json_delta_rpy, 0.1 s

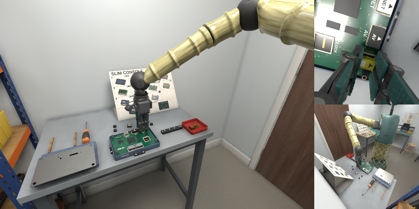R 770 -316 54, 0 -1 -100, 91 -42 0, 21. Base. Camera 329 110 472, 57 -70 -44, -77 -63 1

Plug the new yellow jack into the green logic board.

{"arm": {"position": {"x": 0.0, "y": -0.2, "z": -2.7}, "grip": 0.00}}
